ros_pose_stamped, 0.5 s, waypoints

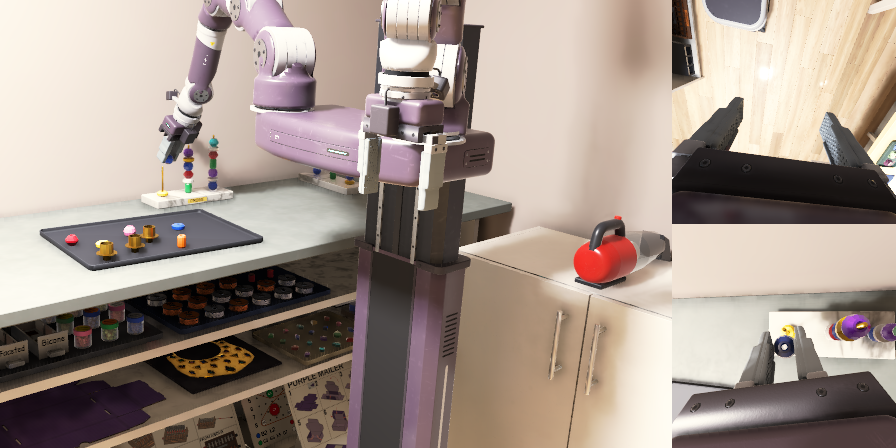R -21 -749 138, 8 -53 -85, -99 -15 0, 27. L 324 364 309, 0 0 -100, 0 100 0, 94. Base. Camera 1077 1025 534, -67 -69 -26, -72 69 5
right_pose: {position: {x: -0.0205, y: -0.7486, z: 0.1378}, orientation: {x: 0.729, y: -0.625, z: 0.211, w: 0.180}}
right_gripper: {position: 0.0270}
left_pose: {position: {x: 0.3238, y: 0.3644, z: 0.3087}, orientation: {x: 0.000, y: -1.000, z: 0.000, w: 0.001}}
left_gripper: {position: 0.0940}
base: {forward: 0.0000, left: 0.0000, turn_left: 0.000}

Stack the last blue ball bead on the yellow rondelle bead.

right_pose: {position: {x: -0.0176, y: -0.7700, z: 0.1302}, orientation: {x: 0.730, y: -0.625, z: 0.211, w: 0.179}}
right_gripper: {position: 0.0187}
left_pose: {position: {x: 0.3236, y: 0.3640, z: 0.3089}, orientation: {x: 0.000, y: -1.000, z: 0.001, w: 0.000}}
